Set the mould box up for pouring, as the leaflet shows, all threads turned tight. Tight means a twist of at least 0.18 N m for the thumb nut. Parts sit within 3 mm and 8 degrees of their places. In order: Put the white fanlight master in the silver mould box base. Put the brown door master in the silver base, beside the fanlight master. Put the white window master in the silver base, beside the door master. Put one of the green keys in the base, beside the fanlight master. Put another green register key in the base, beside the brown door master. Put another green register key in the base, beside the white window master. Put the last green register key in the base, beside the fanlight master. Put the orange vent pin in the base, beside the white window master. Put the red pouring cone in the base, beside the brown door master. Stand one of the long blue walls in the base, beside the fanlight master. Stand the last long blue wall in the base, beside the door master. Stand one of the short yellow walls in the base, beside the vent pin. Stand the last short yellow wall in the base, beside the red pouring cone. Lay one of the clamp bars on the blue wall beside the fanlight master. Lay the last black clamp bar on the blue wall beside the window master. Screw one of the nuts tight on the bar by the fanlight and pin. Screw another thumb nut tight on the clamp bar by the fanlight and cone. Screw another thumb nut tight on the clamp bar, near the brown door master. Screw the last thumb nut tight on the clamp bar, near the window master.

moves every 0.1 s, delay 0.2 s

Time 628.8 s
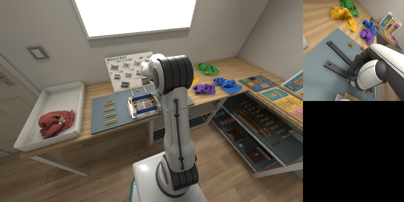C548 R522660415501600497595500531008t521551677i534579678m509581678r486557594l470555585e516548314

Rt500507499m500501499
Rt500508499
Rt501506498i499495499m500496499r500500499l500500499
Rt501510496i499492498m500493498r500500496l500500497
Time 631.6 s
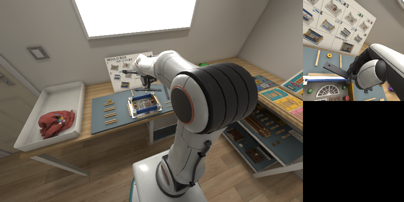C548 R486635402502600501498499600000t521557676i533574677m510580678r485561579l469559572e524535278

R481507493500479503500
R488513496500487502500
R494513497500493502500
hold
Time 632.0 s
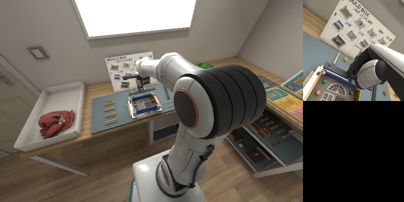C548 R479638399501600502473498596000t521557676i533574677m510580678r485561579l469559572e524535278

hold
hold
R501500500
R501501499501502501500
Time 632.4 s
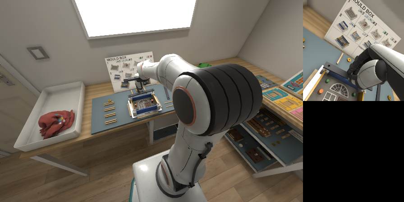C548 R478640399500600502470498596000t521557676i533574677m510580678r485561579l469559572e524535278

R501502499501503502500
R501504498501503502500
R501505499501503502500
R501505499501502501500
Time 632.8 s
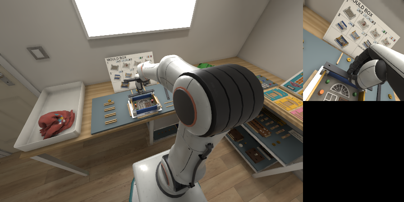C548 R478641399497600503474496597000t521557676i533574677m510580678r485561579l469559572e525535278

R501503500
R501502499
hold
hold
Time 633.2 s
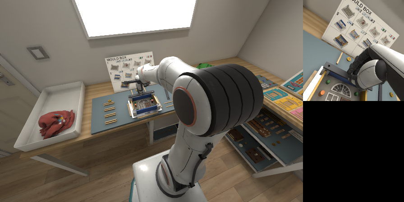C548 R479643399497600504475495597000t521557676i533574677m510581678r485561579l469559572e524535278

R500503500
R500507500
R501508500
R501506499
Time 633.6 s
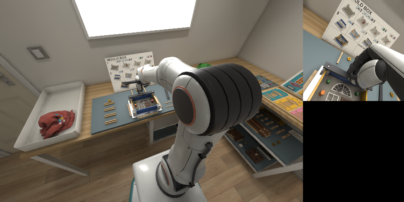C548 R478645399497600504475495597000t521557676i533574677m510581678r485561579l469559572e524535279

R501504499
hold
hold
Rt502511497
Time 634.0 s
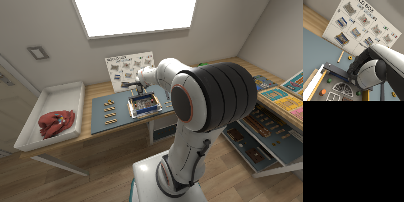C548 R479647399497600504475495597000t521557676i533574677m510581678r485561579l469559572e524535280

Rt502506498i500500499m499496498r500499502l501499502
Rt501496500i501508500m499502499r500499506l501498507
Rt501490501i501510501m499506500r501495510l501497511
Rt501488501i501511501m500507500r500497511
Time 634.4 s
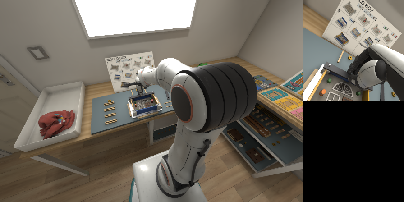C548 R479647399497600504475495597003t521556675i533578677m509581677r485560584l469557576e524535280

Rt500489501m500505501l501499506
Rr500500503
Rt500499500r500501502
Rt500501500
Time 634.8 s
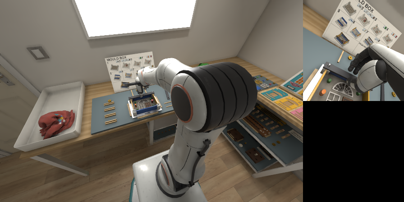C548 R479647399497600504475495597022t521544677i534587678m509588678r486557593l470556584e524535280

Rt500502500
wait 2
R506492502500496500500
R512485505500492500500
R515482507500490500500t500503500i500498500m500496500
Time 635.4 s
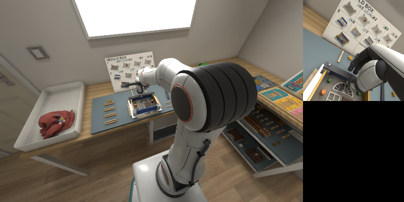C548 R480646399497600504473495596020t522545677i534587678m509588678r486557594l470556585e524535279

R516488508499489500500t500503499i500499500m500498499
R517494509499488500500t501511497i499496499m500495498r500500497l500500497
R518497509500487500500t499500500i499500500m500499500r500499500l501500500
R519497509500487499500t500506499i499497499m500496499r500500498l500500499
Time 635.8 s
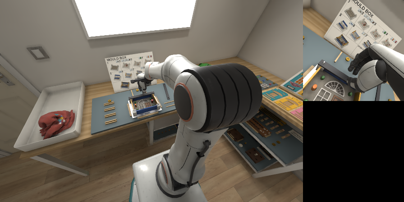C548 R486641403497600503458496591013t522550675i534585678m509584677r486557593l470556584e525536281

R520497509500486499500t501512496i499494498m500493497r500501496l501501497
R524498512500483500500t500499501i501499501m500500501r500500501l500500501
R530498515500479500500t500500501i500501500m500500501r500500501l501500501
R534499517499476499500t499491503i501503501m500504502r500500503l500499503
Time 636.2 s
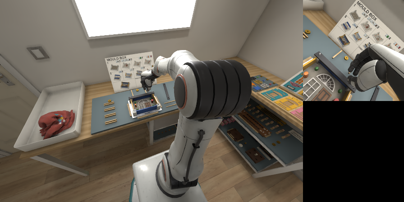C548 R493640406498600502442497582000t522559673i533581676m509579675r486558590l470556582e526537288

R539500520499472499500i500501501
R545501522499467499500r500500501
R547501523499467499500
R546502522499468498500i500499500
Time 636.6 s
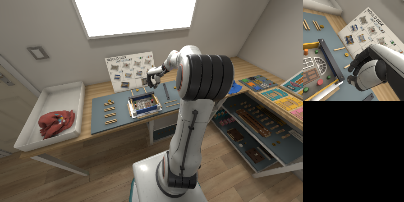C548 R508639415498600501415498553011t521551676i533584678m509583678r486557593l469555585e532543307

R542508520500470498500
R539514518500472498500
R530521514499479498500
R515527506499490499500
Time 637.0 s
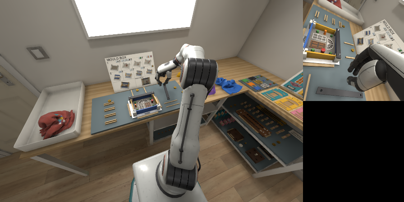C548 R527641424499600501400499508011t521550676i533583678m509583678r486557594l469555585e541560329

R503523500499497499500
R500511498
hold
hold
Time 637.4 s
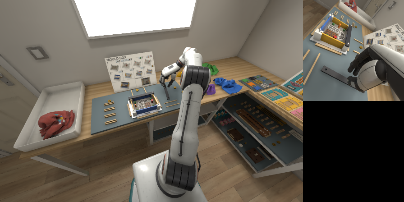C548 R533651427499600500400499494011t521550676i533583678m509583678r486557594l469555585e543567335

hold
R499505499500500499500
R499512500
R499518500
R499520499
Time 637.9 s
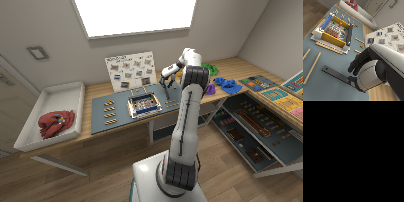C548 R533653427501600500400501494011t521550676i533583678m509583678r486557594l469555585e543567336

R499517498
R500512499
R500505499
hold
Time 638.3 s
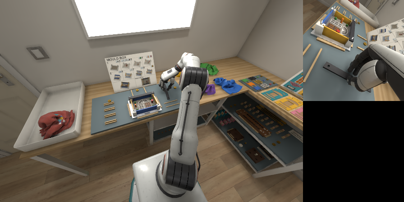C548 R532661427501600500400501494011t521550676i533583678m509583678r486557594l469555585e543569337

hold
Rt500499501
Rt500503501i500494500m500496501
Rt500504500m500496500
Rt500505500i500494500m500495500
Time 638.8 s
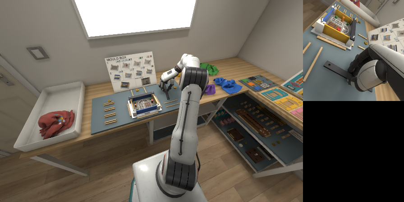C548 R532661427501600500400501494011t521551676i533583678m509583678r486557594l469555585e543569337

Rt500507499i500499499m500500499
hold
Rt500506500
Rt500503498i499496499m500497499r500500499l501500499
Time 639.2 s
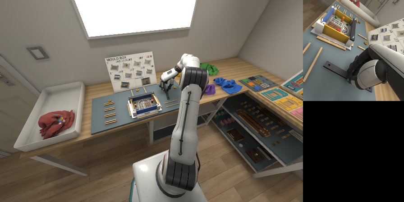C548 R532661427501600500400501494002t521556677i534578678m509580678r486557594l469555585e543569337

Rt501507497i499493499m500494498r500500496l501501497
Rt501511495i499492498m500492497l501501496
Rr500500496l501501496
Rr500500496l501501496
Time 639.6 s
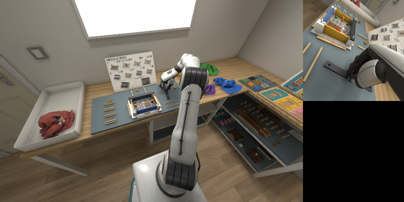C548 R532661427501600500400501494000t521556676i533574677m509579678r486557590l470556582e543569337

Rr500500496
Rr500501496l500501497
Rr500501496l500501497
hold
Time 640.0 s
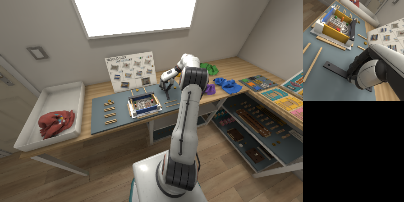C548 R532661427501600500400501494000t522555676i533574677m510579678r486557586l470557578e543569337

R500494499r499501496l500501497
R500482499
R499470497
R497464495500502500500m499493497r500502498l500501498
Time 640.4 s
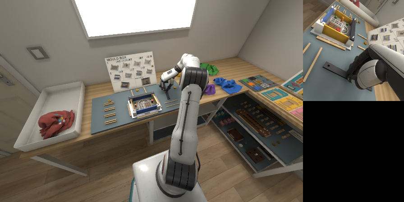C548 R532660427501600500400501494000t521556676i534573677m510580678r486558582l469558574e543568337

R495465492500505500500
R492468488500507500500
R487471482500511500500
R481474474500517500500
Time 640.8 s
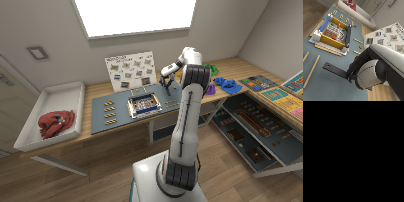C548 R531644424501600500400501500000t521556676i534573677m510580678r486560579l469559572e541561330

R477480468500520501500
R474487464500522501500
R473493462500524501500
R472496460501525501500
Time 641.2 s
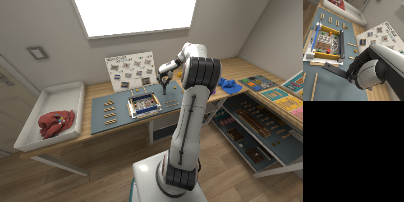C548 R521636412500600500404501529000t521556676i534573677m509580678r486560579l469559572e535545309

R471498458501526500500
R471499458501526500500
R473499462501524501500
R476499466500521501500
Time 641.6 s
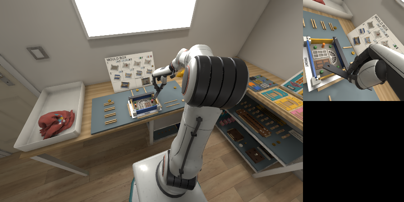C548 R511635397500600501420500560000t521556676i534573677m509580678r486560579l469559572e529536281

R479499469500519500500
R480499472500518500500
R483500477500515500500
R485501479500513500500
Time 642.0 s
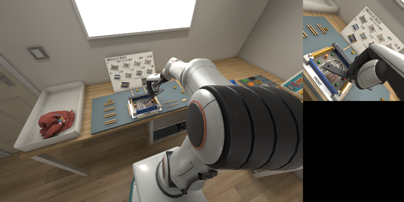C548 R501635382500600502443498582000t521556676i534573677m509580678r486560579l469559572e528535259

R486501480500512500500
R486501480500512501500
R488505482500512501500
R489512485500510500500
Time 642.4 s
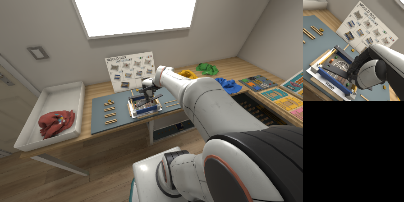C548 R493636372500600503462497593000t521556676i534573677m509580678r486560579l469559572e532538247

R492512490499507500500
hold
hold
hold
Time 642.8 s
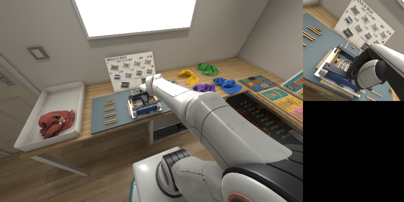C548 R490640368500600503472497596000t521556676i534573677m509580678r486560579l469559572e535538245

R500500500
hold
R501502500501501501500
R501503500501502503500
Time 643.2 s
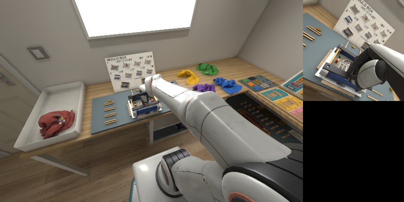C548 R490640368499600502472498596000t521556676i534573677m509580678r486560579l469559572e535538245

R501505500501503503500
R501505500501503502500
R501505499
R500504500
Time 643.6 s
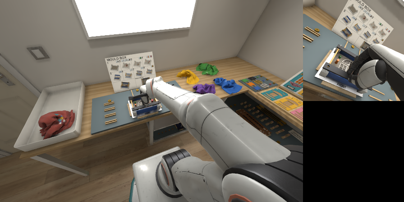C548 R490642368496600504476495597000t521556676i534573677m509580678r486560579l469559572e535539245

hold
hold
hold
R501504500
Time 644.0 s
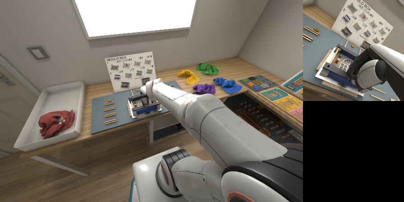C548 R490643368496600504476495597000t521556676i534574677m509580678r486560579l469559572e535538245

R501507500
R500509500
R500507500
R500504500
hold
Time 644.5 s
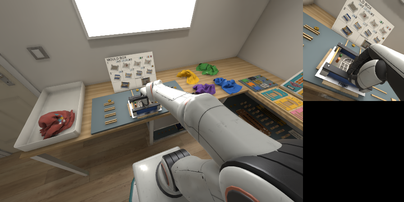C548 R490646368496600504476495597000t521556676i534574677m509580678r486560579l469559572e535538247

hold
Rt502509497i499500500m499494497r499501501l501500501
Rt501501499i500506501m499499498r500499505l500500504
Rt501492500i501510501m500505499r500497512l501498507
R501500500t501489501i501510501m500507500r500499508l501497506
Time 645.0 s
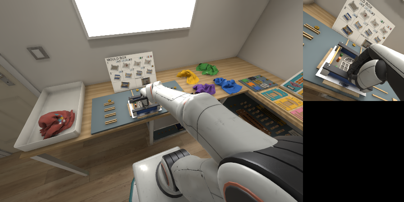C548 R490647368496600504476495597000t521557676i532572676m509581678r486560581l469559573e535538247

Rt500489501i501511501r500499504l500498504
Rt500495501r500500503l500499502
Rl500500502
Rr500500503l501500502
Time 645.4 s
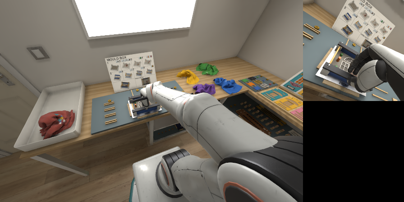C548 R490647368496600504476495597019t521546676i534585678m509587678r486558589l469557580e535538247

R500496500r500499502l501500502
R500488500l501500502
R500483500r500500501
R501484499l500499502
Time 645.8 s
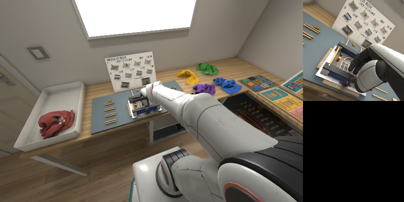C548 R490644368496600504476495597021t521545677i534587678m509588678r486557593l470556583e535538246

R501489500
hold
R500499500
Rl501500500
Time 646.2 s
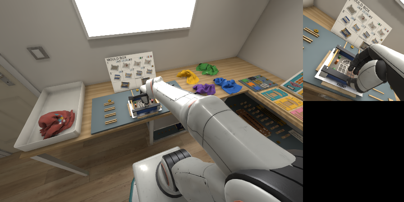C548 R490640368496600504476495597021t521545677i534587678m509588678r486557594l469556584e536539244

hold
Rt500498500i500503501m500499499
Rt499486503i498518504m499490492
Rt499466503i496536504m498474465
Rt500449499i493547499m499475444
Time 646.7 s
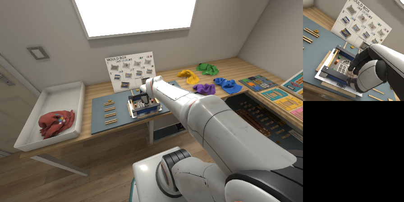C548 R490640368496600504476495597022t521544677i534589679m509587677r486557594l470556584e536539244

Rt501458497i494542495m501487447
Rt501472495i492525494m502501465
Rm501502484
hold
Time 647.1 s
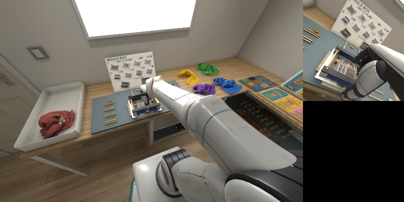C548 R490640368496600504476495597092t521490677i526646677m509561612r486557594l470556584e536539244

Rm500500498
Rt500499500
hold
R500499500t500509502i499490502
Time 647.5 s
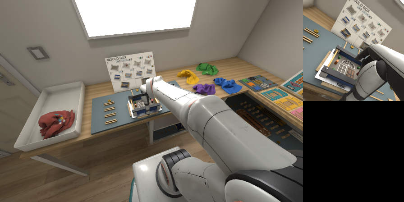C548 R490640368496600504476495597099t521484675i522649676m509562606r486557594l470556584e536539244

R497494501500498501500t500515502i499484502
R492489503500495501500t500512501i500483501
R485490507500491500500t500510500i500488500
R479493509500488499500t500509500i500489500
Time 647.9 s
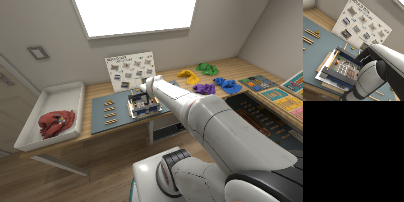C548 R487637369495600504471495596077t522498677i521631678m509562606r486557594l470556584e536539244

R476495510499486500500t500510500i500488500
R474496510499485500500t500510500i500488500
R474498510500485500500t500509499i500488494
R474498510500486501500t500509499i500488486
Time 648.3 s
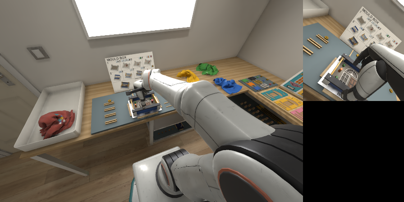C548 R478635372497600502454497589060t522509677i521618678m509562606r486557594l470556584e533536253

R475499510500486501500t500509499i502488480
R474499510500485501500t500510493i502490485
R474500510500485501500t500511485i502490493
R474500509500485501500t500509483i500497498
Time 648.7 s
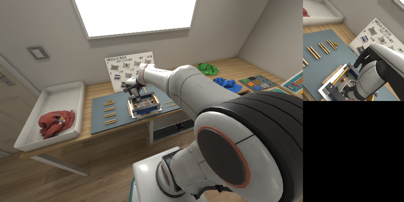C548 R467635377497600501436497577039t522521675i523600658m509562606r486557594l470556584e529535264

R474500509500485501500t500504489i500496500
R474499510500485501500t501507492
R475499510500486501500t501506498i500499500
R475500510500486501500t501504499i501496498m500500498r500500498l500500499
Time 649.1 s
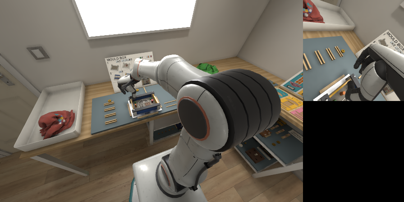C548 R455635381498600500419498558024t523533656i524595657m509562605r486557594l470556584e525535276

R474500509500485501500t500499499i500499500m499500500r500499500l500500501
R474500510500485501500t501501498m500500501r500500501l500500501
R475499510500486501500r500500501l500500501
R475499509500486500500t501503499i500498499
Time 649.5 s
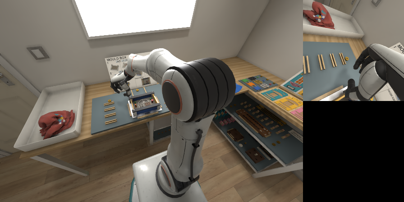C548 R444635385498600500409499541022t523534655i524594657m508562605r486557594l470555585e519537288

R475499509501485500500t500507498i501493497m500500497r500501497l500500497
R476500509501485501500t500504500i500500499m500501500r500500499l501500500
R476500510500486501500t500503500i500499500m500500499l501500499
R476501509500486501500t500499501i499503502m500500502r500500502l500500501
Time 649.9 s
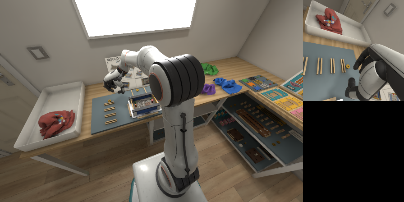C548 R432635390499600500401499517015t524540654i525591655m509562604r486557593l470555584e512542300

R475502509500486501500
R475504509500486500500
R477507509500486500500i500501500
R478510508500487501500
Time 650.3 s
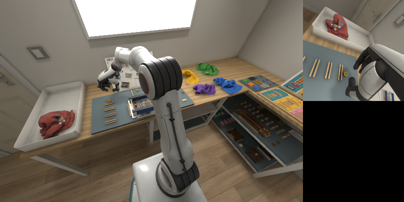C548 R421637394500600499400500495016t524540655i524593657m509562605r486557594l469556584e504549312

R481514507501489501500
R486519505501492501500
R492523503500495501500
R497525501
